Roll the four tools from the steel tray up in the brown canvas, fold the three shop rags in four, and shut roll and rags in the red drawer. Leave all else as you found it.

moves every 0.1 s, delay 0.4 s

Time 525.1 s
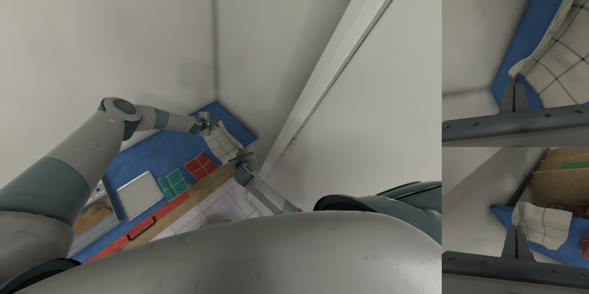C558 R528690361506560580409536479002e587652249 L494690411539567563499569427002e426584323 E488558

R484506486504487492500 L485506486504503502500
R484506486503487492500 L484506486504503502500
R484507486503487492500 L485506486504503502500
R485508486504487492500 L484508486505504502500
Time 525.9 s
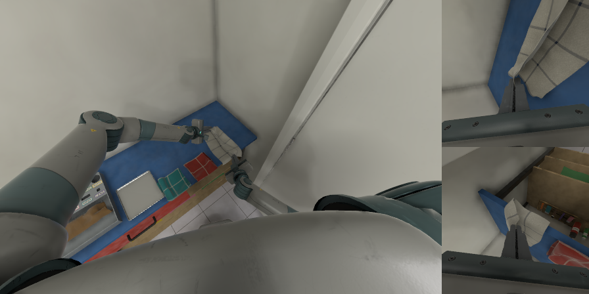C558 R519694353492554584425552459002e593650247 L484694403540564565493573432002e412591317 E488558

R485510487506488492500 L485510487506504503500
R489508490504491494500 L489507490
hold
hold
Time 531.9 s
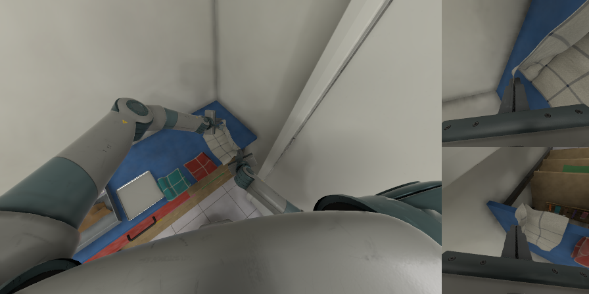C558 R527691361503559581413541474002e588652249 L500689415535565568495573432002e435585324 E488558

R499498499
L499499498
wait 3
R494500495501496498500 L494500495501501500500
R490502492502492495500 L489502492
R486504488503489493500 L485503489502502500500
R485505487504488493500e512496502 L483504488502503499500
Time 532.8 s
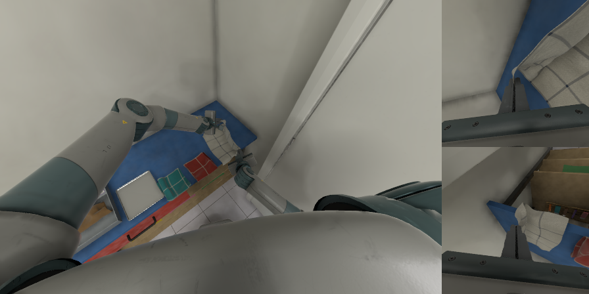C558 R527691361503559581413541473002e588652249 L500689415535565568495573432002e435585324 E488558

R485505486504487493500e512496502 L483504486503503499500
R484505486504487493500e512496503 L482504487503503500500
R485505486503487492500e510496502 L483504487503503500500
R485505486503487492500e509497502 L483505487502503500500
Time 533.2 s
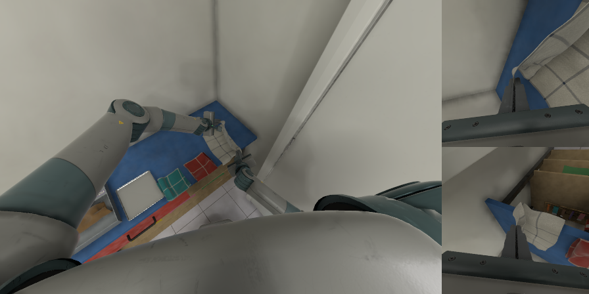C558 R525692359500557582416544469002e589652249 L497689414536564568495574433002e431586323 E488558

R485506487504488492500e507497501 L483507487503503500500
R485508487505489493500 L484509487503503501500
R485509488505489493500 L484509487504503501500
R485509488505490494500 L484511487504503502500
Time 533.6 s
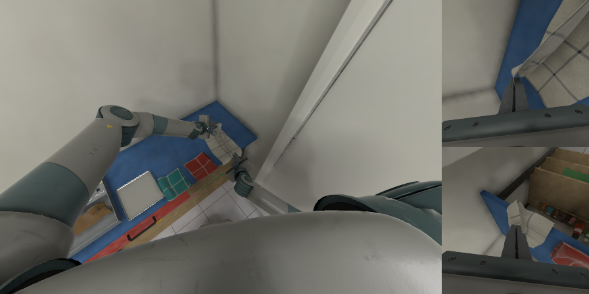C558 R520694355493554584425552460002e593650249 L492691410538562568493576435002e423589321 E488558

R486510488505490494500 L484511488504503502500
R485510488505490494500 L484511488504503502500
R485510488505490494500 L485511488505503502500
R486509489505490494500 L485510488505502502500
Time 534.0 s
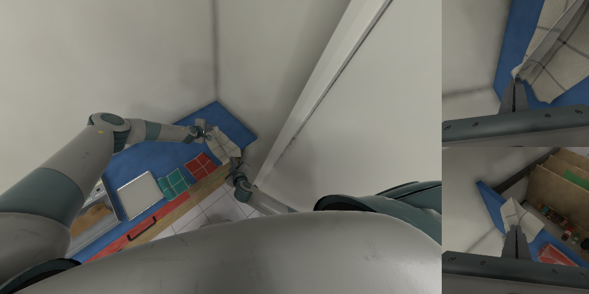C558 R516696352487551585434560454002e595650248 L487694406540561569490578438002e416594317 E488558

R490506491 L490508490
L493503494502501501500
R497501497501498499500 L497501497e497506496
Le499503498
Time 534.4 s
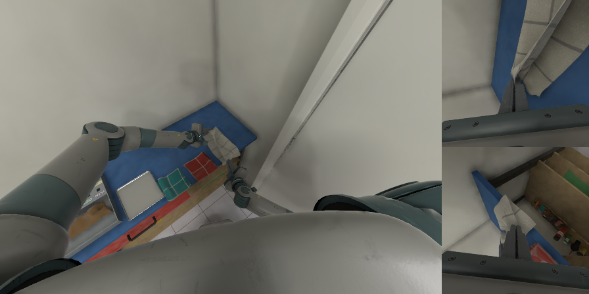C558 R511699348481548586444566451002e595650247 L483698403541558570487580441002e411599313 E488558

hold
hold
hold
hold
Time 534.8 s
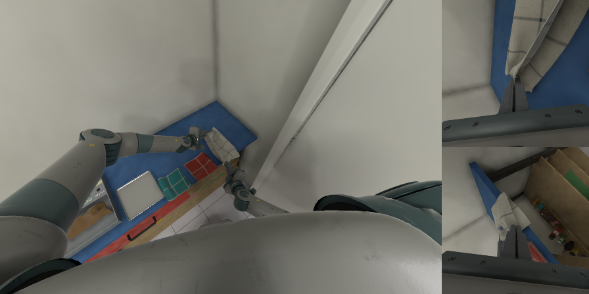C558 R509701347478546586449570450002e595650247 L480700401541557571485581444002e408602311 E488558

R500500499501500500500 L499500496
R499502498502499500500 L498502493
R498503498 L496504490500500501500
R498503498502499500510 L496504490500500501510
R499501499501499500507 L496502492500500501506
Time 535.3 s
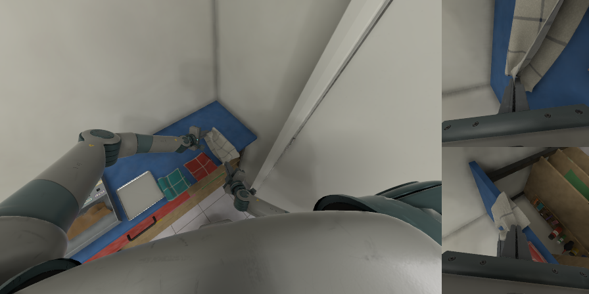C558 R509701346478546586449570450002e595650247 L480700401541557571484581444002e408602310 E488558

R501499500501499500505 L498499495
R502497501 L498497498500500500508
R503495502500500500510 L499495500500500500514
R502495502 L499495501
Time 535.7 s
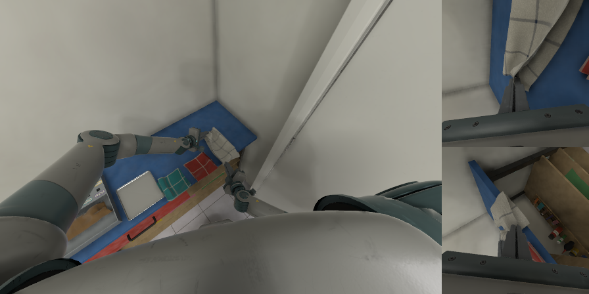C558 R508702346477544587450571451010e595650247 L479701399540557571484581444012e407602310 E488558

R502495501 L498495500
R503496497 L495495497
R503496492500500500504 L492494493
R504497487 L489494491
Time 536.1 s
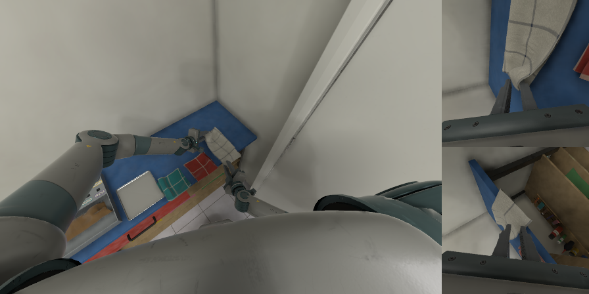C558 R509702347476544587450571451022e596650247 L478701398540557571484581444020e406602310 E488558

R504498485 L488494489500500500503
R504498484 L487494489
R504497485501500500504e506497493 L487494489
R504497485 L487494489
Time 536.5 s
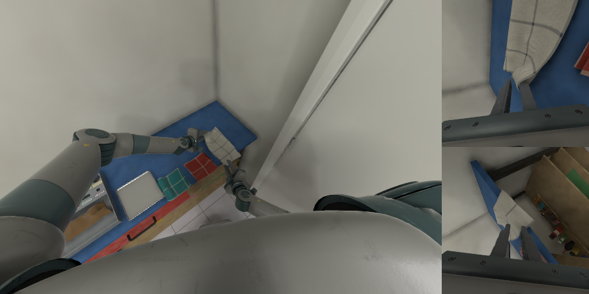C558 R510701346476544587450571450026e597649247 L477700397540558571484581444020e404600310 E488558

R504498486 L487494490
R503499489 L492495492
hold
L498498497
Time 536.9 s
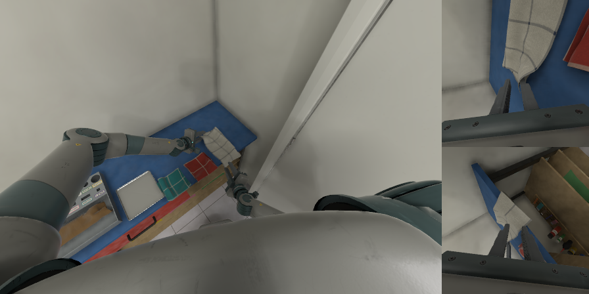C558 R511700342476544587450571450030e598648243 L474698394540558571484581444023e400599309 E488558

hold
R500499499
hold
R500499499499500501500
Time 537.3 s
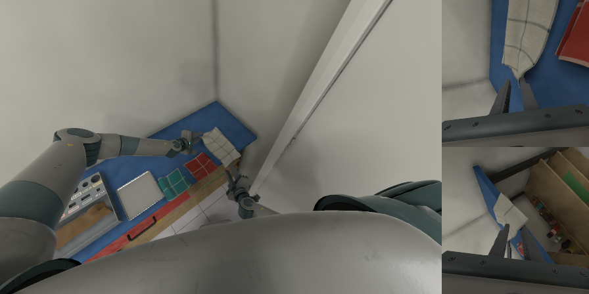C558 R512700339476543587450571451030e600648241 L470697392540558571484581444023e396597308 E488558

R500499498497503507500 L498498497
R501499498494505513503 L496498496500500500503
R502499497492507518500 L494497494
R502499497491508521504 L493497493
R503499498491508522500 L493497493
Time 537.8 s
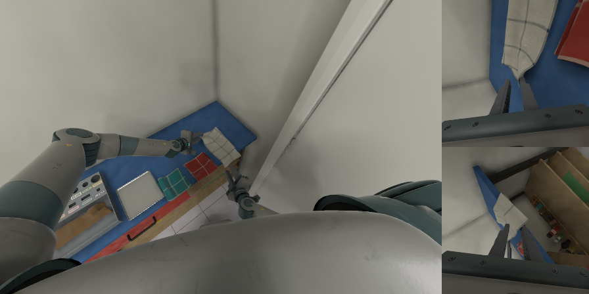C558 R512700338476543587450571451030e600648241 L470697392540558571484581444023e396597308 E488558

R502499497490508523500 L493497493
R502499497490509523500e503498493 L493497494
R502499497490509523503 L493497494
R502499498491509522500 L493497494
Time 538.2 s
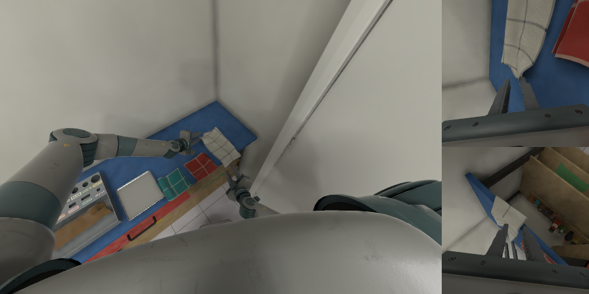C558 R513700338475546585436558450035e601647239 L469696391540558571484581444026e394596307 E488558

R502499497491508522500 L493497493
R502498497491508522500 L493497493
R502498497490508523503 L493497493
R502498497490509523500 L493497493
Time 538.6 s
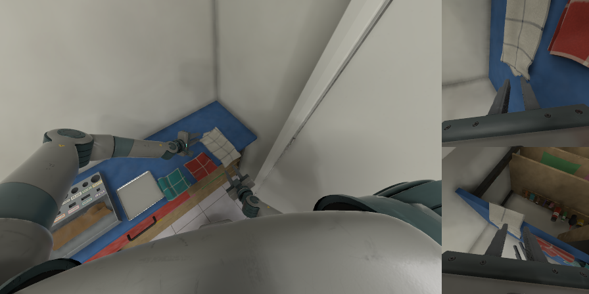C558 R513700338471548583420535451038e601646236 L467696389540558571484581444026e391596306 E488558

R502499498490509523500e500498491 L493497494
R501498498491509522500 L493497494
R502498498491509522504 L493496494
R502499497491508522500 L493496493
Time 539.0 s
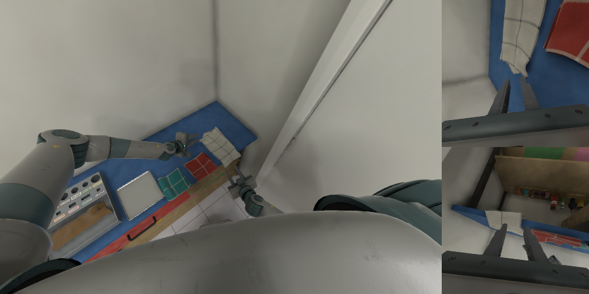C558 R514700337466549580411510456041e602646233 L464695387540558571484581444026e389595305 E488558

R502498497491508523500 L493496492500500500503
R502499499491508523500 L492492487501498500500
R502500499491508524503 L490488481501496501500
R503501501492508524500 L489484475501494501500
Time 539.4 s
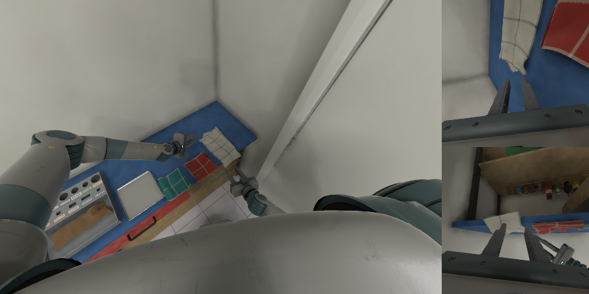C558 R514700336462549579408484466045e602645229 L462695386540558571484581444026e387594304 E488558

R503501501493508524500 L488482473501493501504
R503502501493508524500 L487482471501492501500e482493490
R503501501493508524504 L487481471502492501500
R504501501493508524500 L488481471502492501500
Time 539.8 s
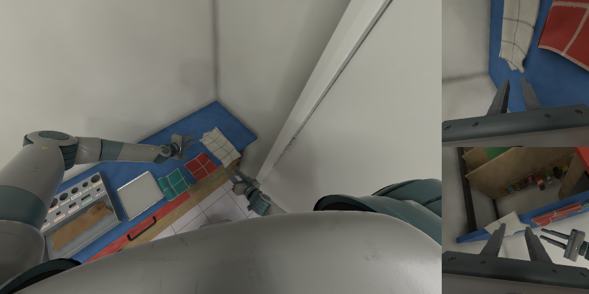C558 R515700336457546577412458476048e601645225 L460693382539557572484581444029e383593302 E488558

R504500502493508524500 L488481472502492501500
R504501501492507524500 L488481472502492501500
R504501502492508525504 L488482472501492501504
R504502501492508525500 L488482471501492502500
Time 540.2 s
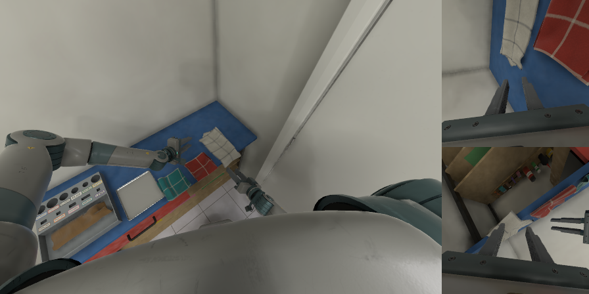C558 R516700337452541578425435488052e598645221 L456687374532557575488582443033e378590300 E488558

R504501502493508524500 L488482471501492502506
R504501501493508524500 L488481471502492502500
R504501502493508524504 L487482471502492501500
R505501502493508524500 L488481471502493501500
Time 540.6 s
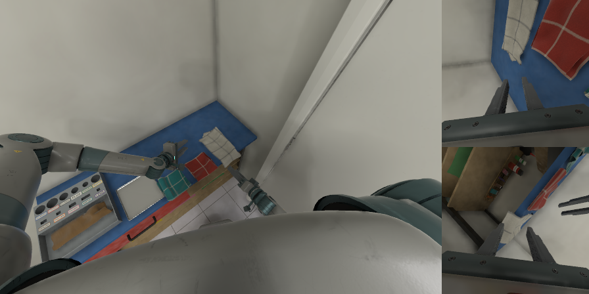C558 R517701337449535579443418499056e595645219 L452682366525556579492583444033e373588296 E488558

R505502503494507524504 L488482471502492501504
R506504505499507520500e479506500 L488483468501491502500
R507508508506507516505e467510502 L489485464501490502500
R508511509511508512500e458512505 L489486461501489502500
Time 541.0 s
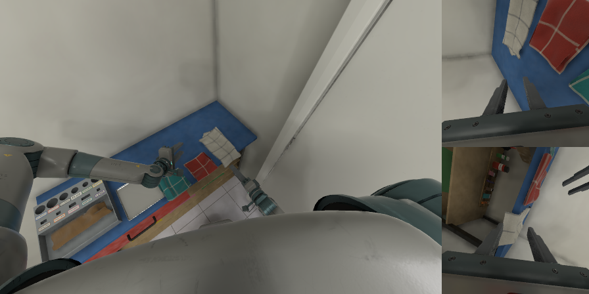C558 R518701338447527581467406510060e592646218 L448676357517555581495583445039e369588293 E488558

R508513509513508511504 L489487460501489502505
R508513510514509510500 L489487459501488502500
R509513510515509510505 L490488460501488502500
R509513510515509510500 L490488459501488502500
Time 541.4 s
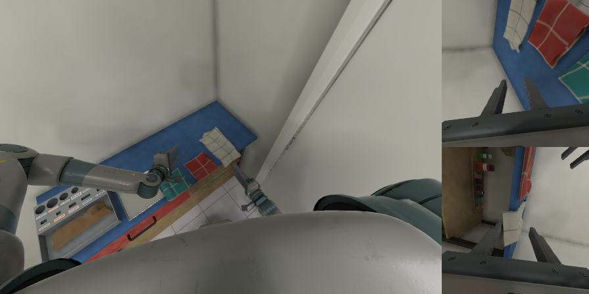C558 R519702340448517584490402514069e587648218 L444671347509555583499584445043e366589289 E488558

R509512509514508509500 L491488462502489502500
R507508506510506507500 L493490471501492502500
L496494483501495501503
hold
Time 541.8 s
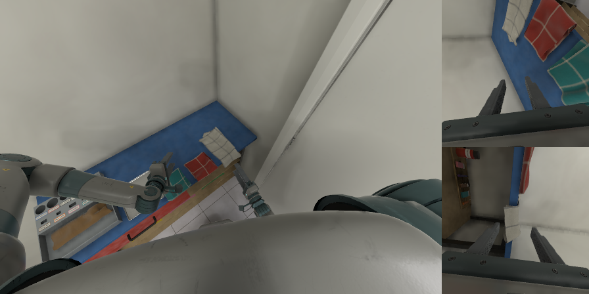C558 R522707343455499589503400500078e575652223 L441668335498554584504584446048e366595285 E488558

hold
hold
L501499499
hold
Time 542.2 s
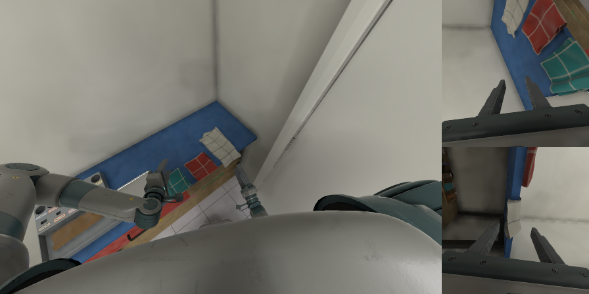C558 R524710346462484591510401487078e566655233 L438665325489553584507585447051e367600281 E488558

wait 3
R501500499 L502500499
L503500500
hold
hold
R501499500 L501499499
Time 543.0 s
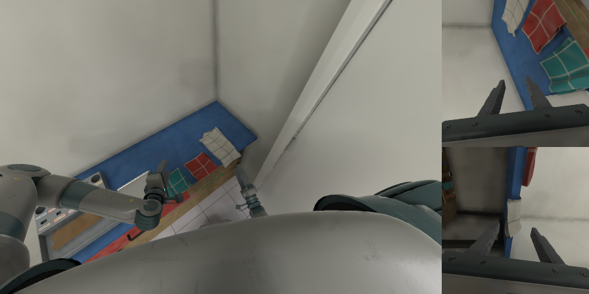C558 R524710346463484591511401487078e565655234 L438665325488553584508585448051e367601281 E488558

hold
hold
R495497512500501500500
R489496523501501500500
R485496528
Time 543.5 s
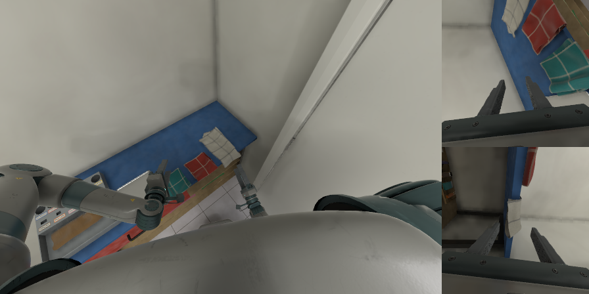C558 R524710346463484591511401487078e565655234 L439665325488553584508585448051e368601282 E488558

R485498525
R485498521
R486498519
R486498518
R487498517500500500496
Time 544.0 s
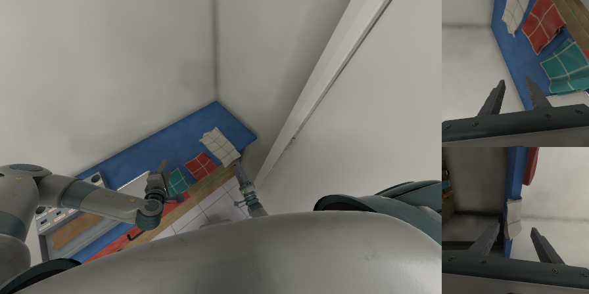C558 R522710351463483591511402486078e563656238 L439665325488553584508585448051e368601282 E488558

R491497512
R495495507500500500496
R499493502
R501492498
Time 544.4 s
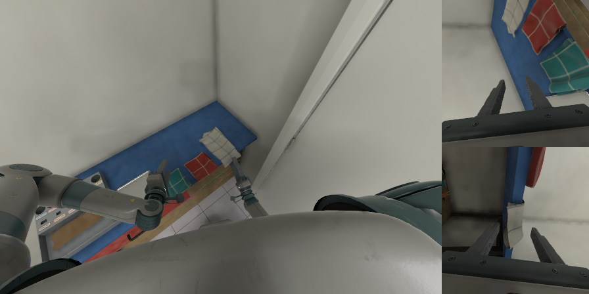C558 R517709357463483591511402486078e560656244 L439665325488553584508585448051e368601281 E488558

R504493495
R506494492500500500496
R508495490
R509496489500500500492
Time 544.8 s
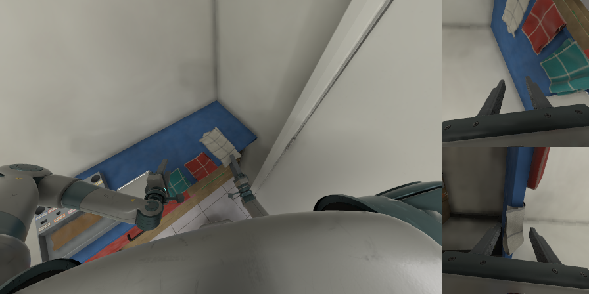C558 R515708360463483591510402486070e558656246 L439665325488553584508585448051e368601281 E488558

R509494489
R508493490499500500487
R506492492498500498500
R504492495496500497495
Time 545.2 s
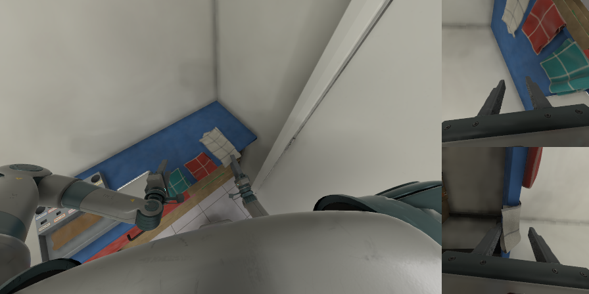C558 R516707359463483591510402486066e560656242 L439665325488553584508585448051e368601281 E488558

R501493499495500496500
R499494502494500496496
R497495503495500496500
R497496504495500496500
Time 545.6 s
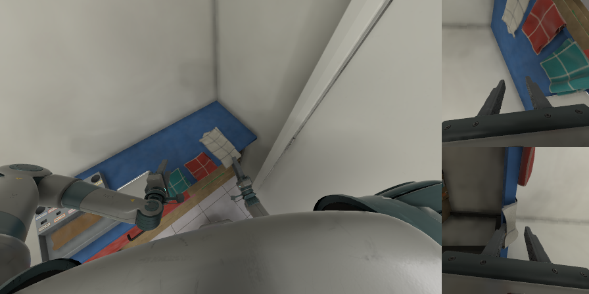C558 R518705356463484592510401487045e563656237 L439665325488553584508585448051e368601281 E488558

hold
R499498501
hold
hold
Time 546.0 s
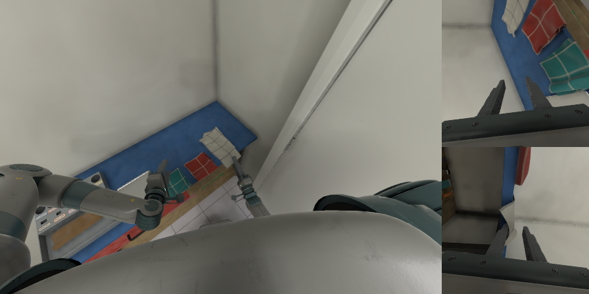C558 R518703356463491592506400493036e565655232 L439665325488553584508585448051e368601282 E488558

hold
R500501500500500500491
R500503500499500500482
R500505500
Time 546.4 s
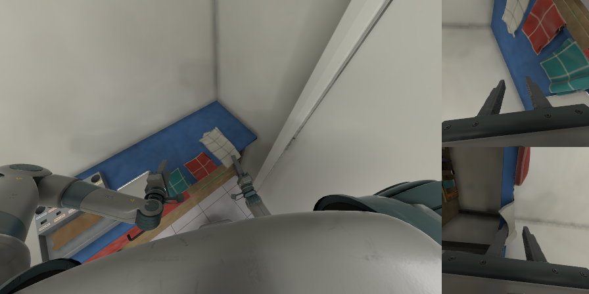C558 R518703357463495593503400495036e565655231 L439665325488553584508585448051e368601282 E488558

R500505500499500500491
R500506500
R499506500499500499495
R499506500
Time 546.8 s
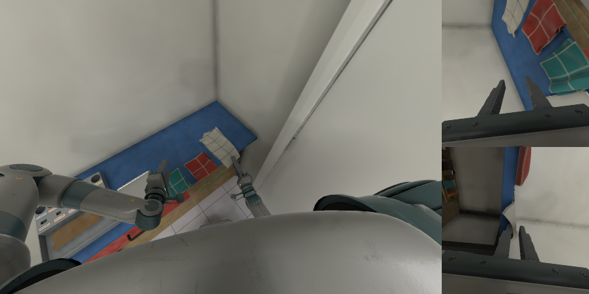C558 R517703357463495593503400496018e565655231 L439665325488553584508585448051e368601282 E488558

R500505500
hold
hold
hold
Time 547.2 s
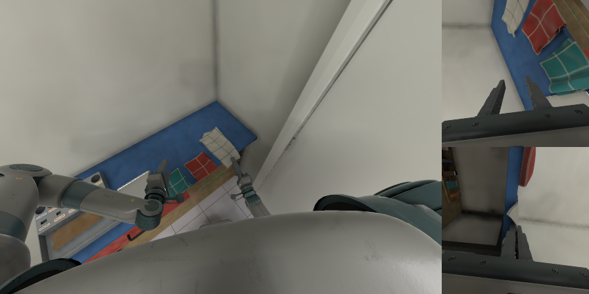C558 R517705357463496593503400497003e565655232 L439665325488553584508585448051e368601281 E488558

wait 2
R505495493495499497500
R510491486491499493500
R515487479487499490500
R517485476486499489500
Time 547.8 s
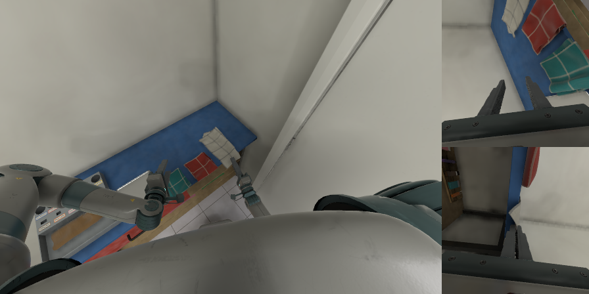C558 R517706358463497593502400497003e564655233 L439665325488553584508585448051e368601281 E488558

R517482477487500490500
R515480480488500491500
R513478483490500493500
R512477484491500493500
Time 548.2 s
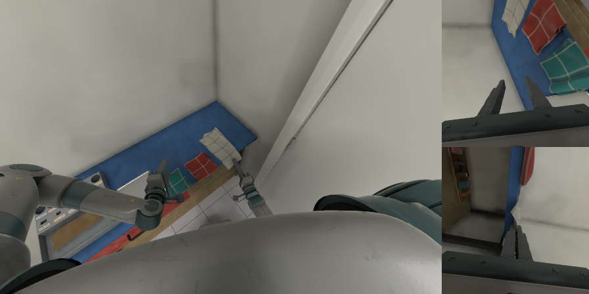C558 R520704354462508592495400507003e569653226 L439665325488553584508585448051e368601281 E488558

R512477484491500493500
R513477483491500493500
R513477484491500493500e522490486
R513477484491500493500e523490489
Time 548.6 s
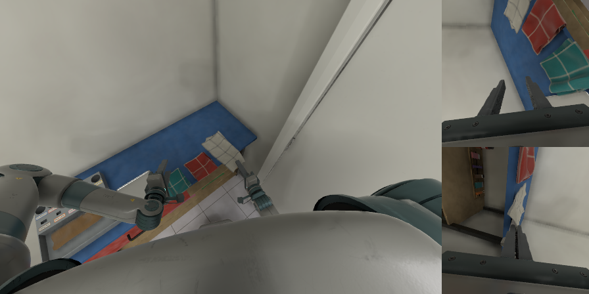C558 R524698348463524590485403520003e577649215 L439665325488553584508585448051e368601282 E488558

R512477484491500493500
R512478484492500493500
R509483488494500495500
hold
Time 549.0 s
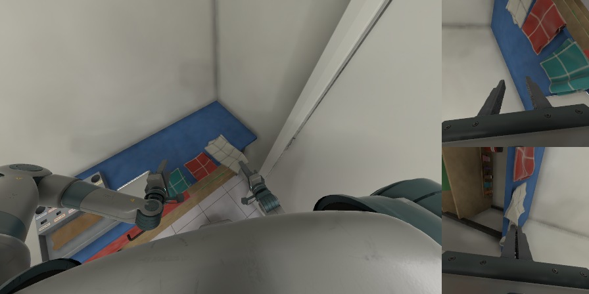C558 R528691343466535587478407529003e583646210 L439665325488553584508585448051e368601282 E488558

hold
hold
R500499499
hold
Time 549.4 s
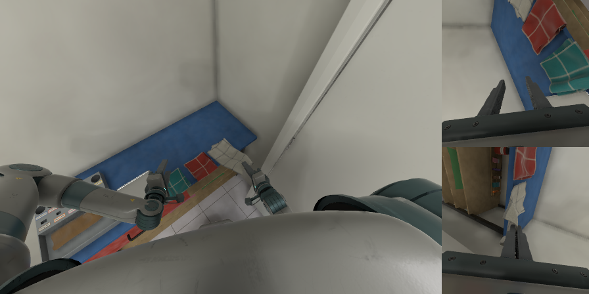C558 R531685339468545584472411537003e589643207 L439665325488553584508585448051e368601282 E488558

R500498499499500500500
R499490501496500497500
R497481503491500493500
R493480508488500491500
R490484512487500490500
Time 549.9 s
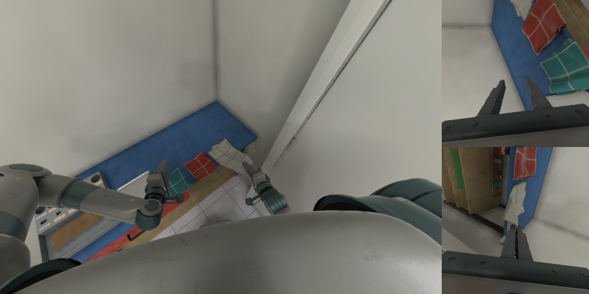C558 R531685339469546583471412537003e589643207 L439665325488553584508585448051e368601282 E488558

R487489516488500490500
R485492517488500490500
R484492518488500491500e475520552
R484493518487500491500
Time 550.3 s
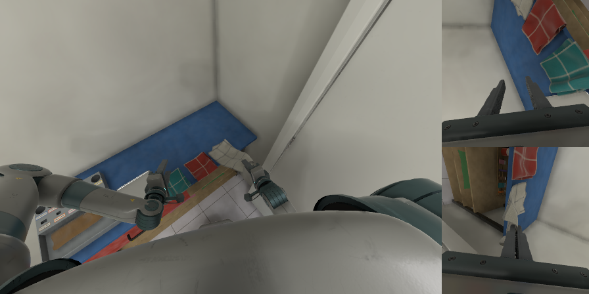C558 R530680340472554579466417545003e589644210 L439665325488553584508585448051e368601282 E488558

R483495520486500490500
R483498521486500489500
R482500522485500488500
R482501521484500488500
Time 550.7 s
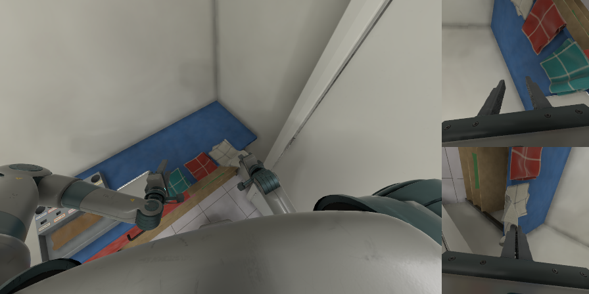C558 R526678346478567571458428555003e583650223 L439665325488553584508585448051e368601282 E488558

R481501521484500489500
R482501521484500489500
R483506520485500489500
R484510519485500488500e467492557
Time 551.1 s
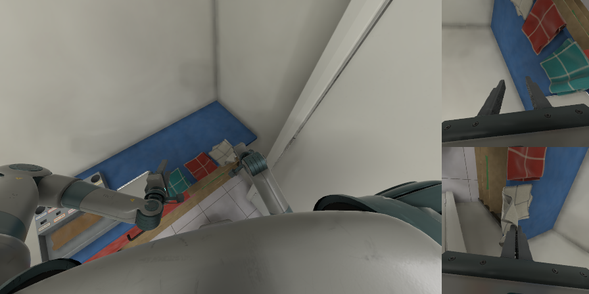C558 R520678352487579561451442565003e572655242 L439664325488553584508585448051e368601281 E488558

R484515518485500489500
R485516518485500489500
R485517517485499489500
R486517517485499489500
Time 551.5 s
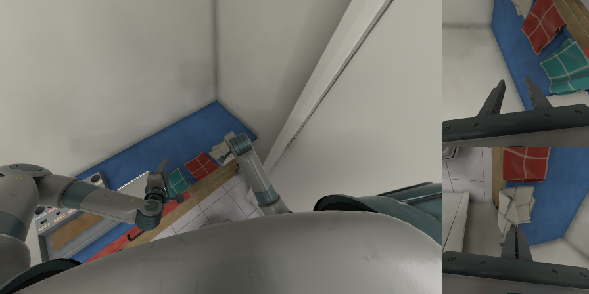C558 R515679359497589546445460573003e559656260 L439665325488553584508585448051e368601281 E488558

R487519515485500489500
R488521514485500488500
R488523513484500488500
R489522512485500488500
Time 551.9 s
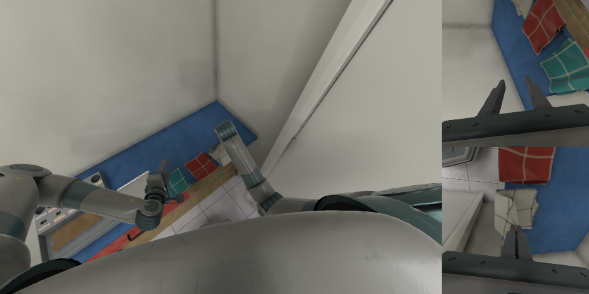C558 R510684364507594533441477578003e550652276 L439665325488553584508585448051e368601281 E488558

R492516508488500491500
hold
hold
hold
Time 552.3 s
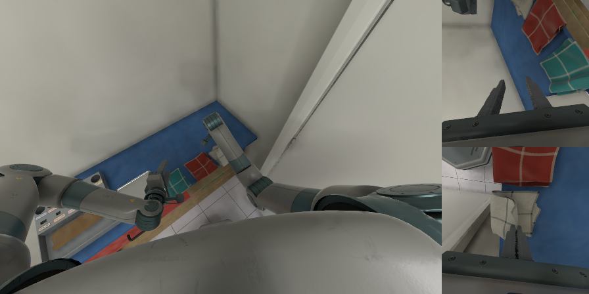C558 R506692369521597515440501580003e540646289 L439665325488553584508585448051e368601281 E488558

hold
hold
R499504502497500498500
R497508504494500496500
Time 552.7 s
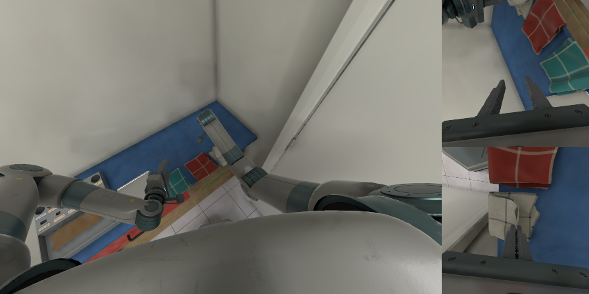C558 R504695371527596507440511579003e534642296 L439665324488553584508585448051e368601281 E488558

R496512505492500494500
R495513506491500493500
R495513506490499493500
R495512505491499493500
